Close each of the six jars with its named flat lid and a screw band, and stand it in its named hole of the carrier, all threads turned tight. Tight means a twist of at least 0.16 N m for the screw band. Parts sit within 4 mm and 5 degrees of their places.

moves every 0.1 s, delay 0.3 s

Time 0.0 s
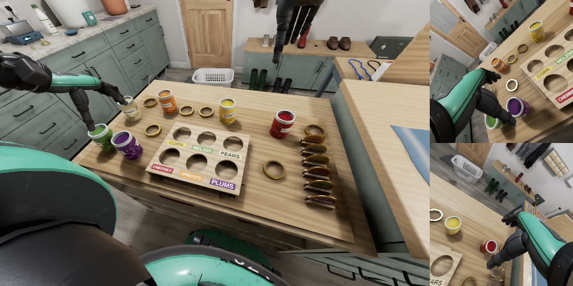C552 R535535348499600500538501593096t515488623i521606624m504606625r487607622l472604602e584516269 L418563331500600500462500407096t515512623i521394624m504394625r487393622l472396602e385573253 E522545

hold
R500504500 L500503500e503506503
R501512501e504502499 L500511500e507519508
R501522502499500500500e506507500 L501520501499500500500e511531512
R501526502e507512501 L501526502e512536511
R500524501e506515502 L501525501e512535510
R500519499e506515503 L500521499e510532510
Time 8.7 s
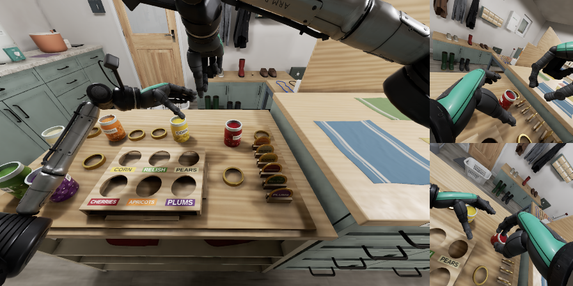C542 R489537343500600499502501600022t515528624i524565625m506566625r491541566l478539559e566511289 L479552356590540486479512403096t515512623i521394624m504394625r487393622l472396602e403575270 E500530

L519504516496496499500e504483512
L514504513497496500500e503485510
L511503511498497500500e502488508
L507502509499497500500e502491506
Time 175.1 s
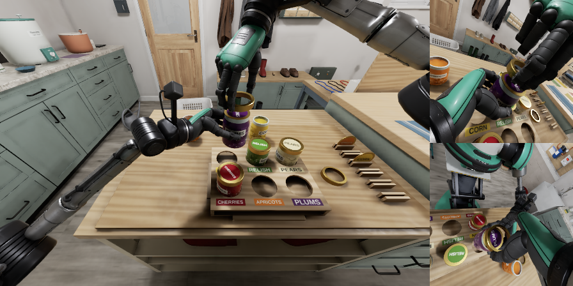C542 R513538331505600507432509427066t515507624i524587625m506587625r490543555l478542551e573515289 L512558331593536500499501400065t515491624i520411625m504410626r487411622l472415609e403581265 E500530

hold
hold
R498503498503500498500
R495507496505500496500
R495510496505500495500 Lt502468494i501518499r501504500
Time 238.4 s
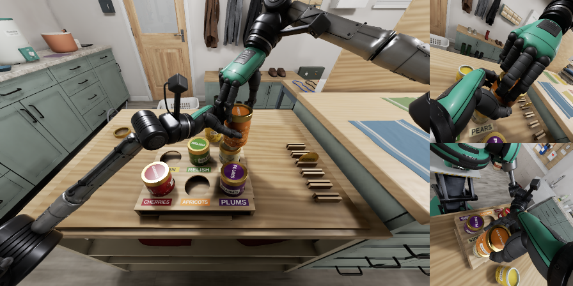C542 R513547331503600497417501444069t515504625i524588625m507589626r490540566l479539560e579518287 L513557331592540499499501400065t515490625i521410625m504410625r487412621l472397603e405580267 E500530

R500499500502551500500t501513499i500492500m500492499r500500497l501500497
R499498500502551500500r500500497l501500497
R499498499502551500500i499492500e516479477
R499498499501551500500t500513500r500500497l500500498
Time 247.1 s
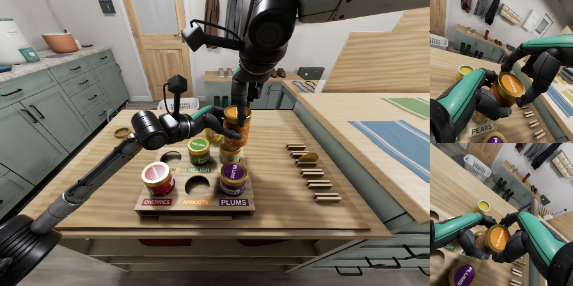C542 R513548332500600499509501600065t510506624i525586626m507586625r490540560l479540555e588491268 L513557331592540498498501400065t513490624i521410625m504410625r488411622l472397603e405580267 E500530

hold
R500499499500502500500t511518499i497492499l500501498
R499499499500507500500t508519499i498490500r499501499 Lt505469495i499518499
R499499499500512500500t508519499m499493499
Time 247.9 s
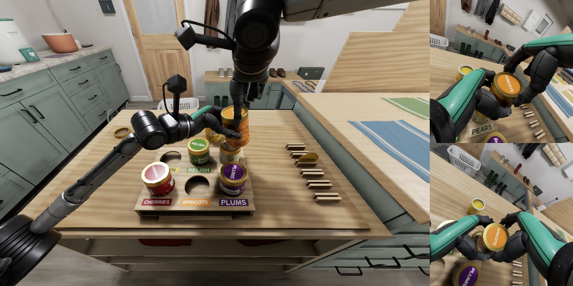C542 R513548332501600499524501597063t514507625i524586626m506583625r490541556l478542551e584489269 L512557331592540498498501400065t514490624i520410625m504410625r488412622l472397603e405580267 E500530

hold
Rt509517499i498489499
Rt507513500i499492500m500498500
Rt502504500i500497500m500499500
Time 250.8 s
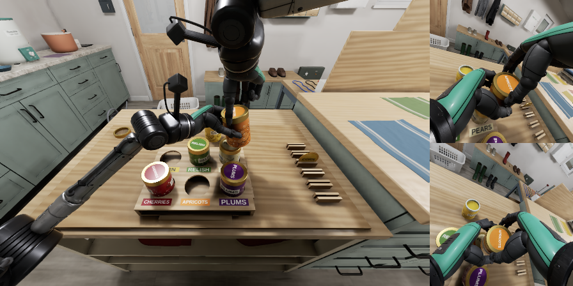C542 R511548332500600500540500592071t515503624i523589626m506589625r490540566l478539560e577486270 L513557331592540499499501400065t515490625i521410625m504410625r488414621l472397603e405580267 E500530

R502499500t499507500i500498500m500497499
Rt500516500i500495500m500493499r500500497l501501498
R501500499t500524499i499492500m500490499
Ri499491500r500500497l501501497
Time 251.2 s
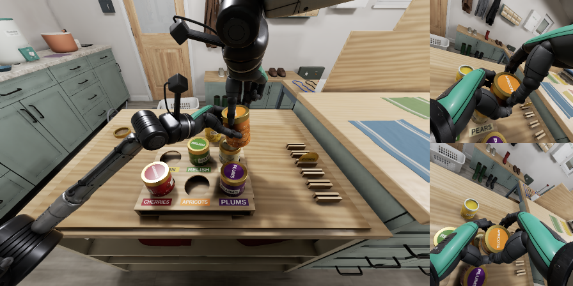C542 R512547332500600500539500592071t516502624i524586626m506589625r490540566l478539560e578487270 L513557331592540499499501400065t515490625i521410625m504410625r488414621l472397603e405580267 E500530

Rt501523498i499488499m500491499r500500497l501500497
R501499500500499500500r500500497
R501499501499494500500r500500497l500500498
R501499501499488501500r500500497l500500498
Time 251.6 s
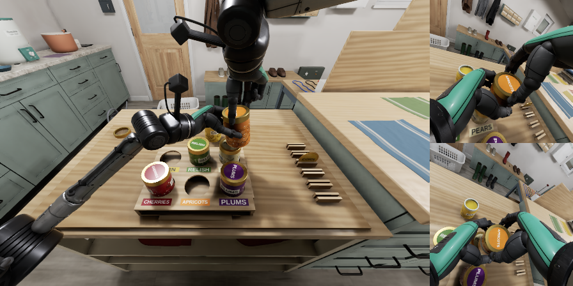C542 R512548332500600500539500592066t515505624i524586626m506586625r490540563l479540557e579487270 L513557331592540499499501400065t515490625i521410626m504410625r488413621l472397603e405580267 E500530

R502499500499482502500
R503500500499479504500t497523498r500501497l500501498e525511495
R503500500499477505500 Lt499469494
R503499499500478506500t493522499m501494500l500501498
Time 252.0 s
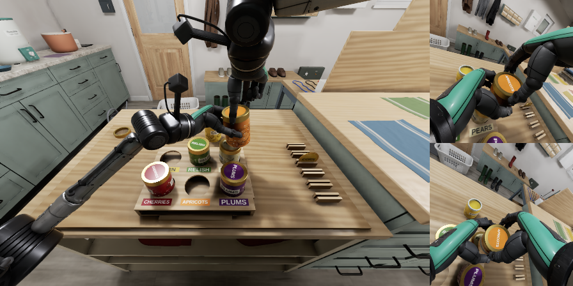C542 R513547332499600498529502596065t519505624i523586625m506584625r490540559l479540554e581488270 L513557331592540499499501400065t516490625i521410625m504410625r487414621l472397603e406580267 E500530

R504500498501480506500
R504499499501485506500r500501499l500501499
R503499499501492504500
R502499499 L499498500500501499500
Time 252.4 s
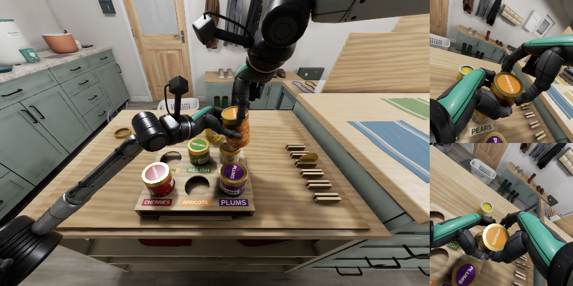C542 R513548332493600496499504600064t517506624i524586625m506583625r490541557l478541552e591494268 L513557331592540500499501400065t515490625i521410626m504410625r487413621l472397603e405581267 E500530

R501499499501500501500t499521498m500493499r499502499
Lt504468494i499516499
hold
hold
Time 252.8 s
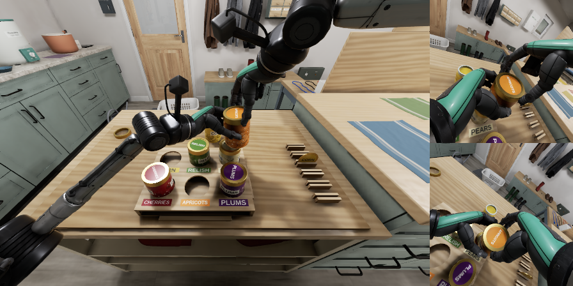C542 R514548332488599496488502599064t515506625i524586625m507584625r490542556l478542551e597498266 L513557331592540499498501400065t513491624i522411626m504410625r487413621l472397603e405580267 E500530

Rt500514499i499492500m500495499 Lt505468494r500504500
R500499500500501500500t500503500i500498500m500499500
Rt500499500i500501500m500501500
R500500499500501499500t500499500i500501500m500501500
R497500499501501496500t499498500i500502500m500502500
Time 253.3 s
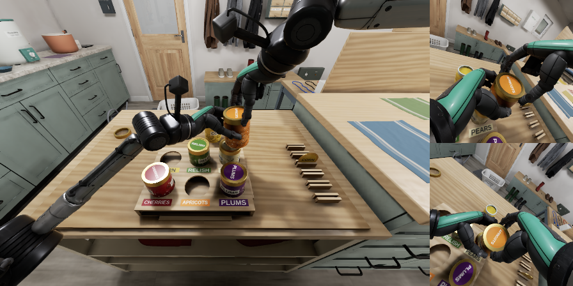C542 R514548332488599497488502599064t515506624i524587625m507584625r490543556l478542551e598498266 L513557331592540499498502400065t513491624i521411626m504410625r487413621l472397603e405580267 E500530

R493500498502500492500t500498500i500502500m500503500
R491500498502499490500t500493500i499506500m500509500r500499502l500499501e481486505
R491501498502499490500t500494500i499507500r501496503l500500503 L499499499
R494500498502499494500t500496500i499505500m500507500r500499505l500499504
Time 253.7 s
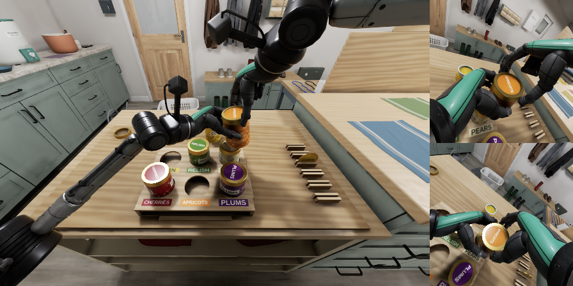C542 R514548332492600497490502599069t515504624i525590625m507586625r490543556l478542551e596498266 L513557331592540499498501400065t514490625i521411625m504410625r487413621l472397603e405580267 E500530

R498500499i500501500m500503500r500499504
Rr500502505l501498505
Rr500499505l501498503
R500499499500502499500t500503500i500497500m500497500r500499505l501499504
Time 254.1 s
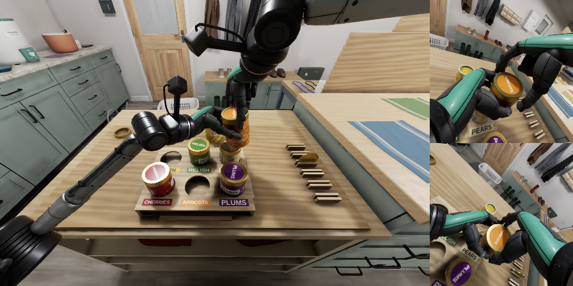C542 R511548332503600500488501599083t515498624i524596625m507595625r490541560l478541554e590493268 L513557331592539499498501400065t514490625i521411625m504410625r487413621l472397603e405580267 E500530

R499499499500508499500t500505500i500494500m500495500
R498499499500516498500t500505500 Lt505468494r500504500
R498499500500521497500t500505500i500494500m500495500
R497499500501522497500t500505500i500494500m500495500
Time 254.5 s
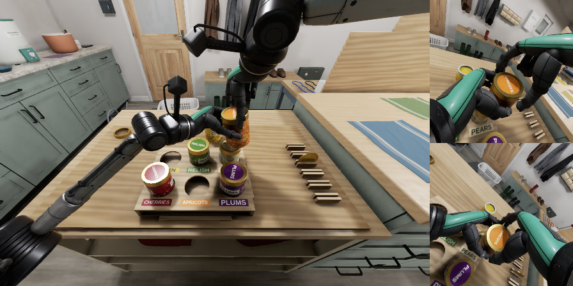C542 R511548332504600500490501600080t515500624i524594625m507594625r490540566l479539559e589493268 L513557331592540499498501400065t514490625i521411625m504410625r487413621l472397603e405580267 E500530

R497500500501519498500t500505500i500494500m500495500e476489503
R499500499500515498500t500501500i499500500m499500500
R500499499500510499500t501511500i499494500m499495499r500500499l500500499 Lt502468494
Rt502524498i499488500m499489498r500500497l500500497
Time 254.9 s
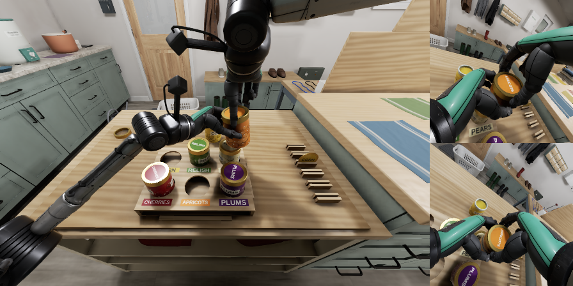C542 R511548332507600499519500598068t515505624i524588625m507589625r490540566l479539560e581489271 L513557331592539499498501400065t516490625i521411625m504410625r487414621l472397603e405580267 E500530

R500499499500501500500t502533495i499482499m500483497l501500497
R500500499500501500500r500500497
Rt502533495i498481499m500482498r500500497l501501498
R500499499500501500500l501500498
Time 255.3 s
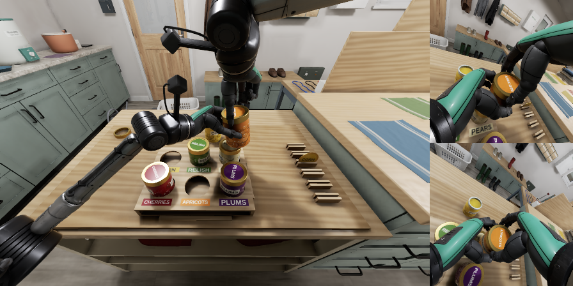C542 R511548332508600498531499595065t515507624i524587625m506589625r490540565l478539558e576486271 L513557331592540499498501400065t516490625i521411625m504410625r487414621l472397603e405580267 E500530

R500499499r500500497l500500498
Rr500500497l500500498
hold
Rr500501497l500501498
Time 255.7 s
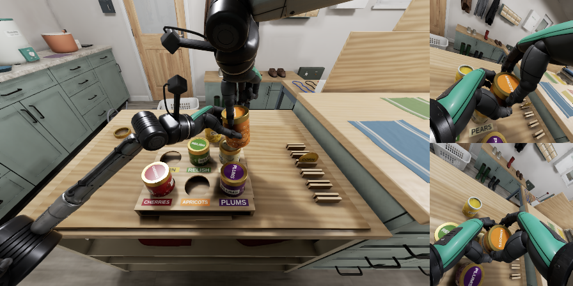C542 R511548332508600498532499595065t515508625i524586625m506588625r490540561l479540555e576486271 L513557331592540498498501400065t515490625i521411625m504410625r487414621l472397603e405580267 E500530

L500499500t501476497i499512500m501507500r501503500
Lt500492500i500504500m500503500r500501500
R500500499500501500500r500501499l500501498 Lt500501500i500499500m500499500r500499500
Lt500501500i500498500r500498500
R500499499500501500500 Lt501501500i500498500m500498500r500497500
R501496499500501502500m500483497r499501499 Lt501501500i500497500m500497500r500497500
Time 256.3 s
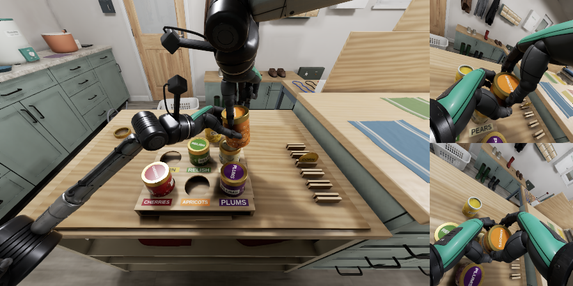C542 R511548332508600498532499595065t515508625i524586626m506588625r490541558l479541552e575486271 L513557331592540499498501400066t515491625i521411625m504410625r487414621l472397603e405580267 E500530

R502494499501500504500 Lt501505500i500494500m500494500r500495500
R504493499501500505500 Lt501514499i500490500m500489500r500490500l500499499
R504492499501499506500 Lt500511499i500493500m500492500r501492500
R504493499501499506500 Lt500506500i500498500m500497500
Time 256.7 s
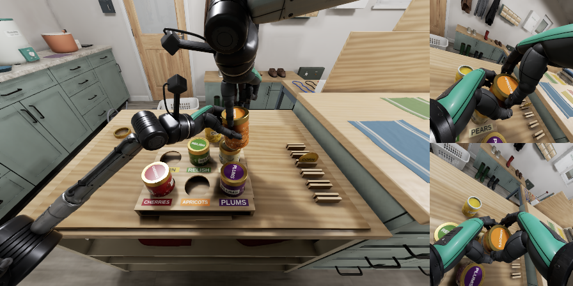C542 R511549332507600498533499594065t515507625i524586626m506588626r490541557l478541551e576486271 L513557331592539499498501400071t515494625i521408625m504408625r487411621l472397603e405580267 E500530

R504492499501499505500 Lt500499500i500503500m500502500l501500500
L500500499i500503500m500504500l501501501
hold
Ll500499500
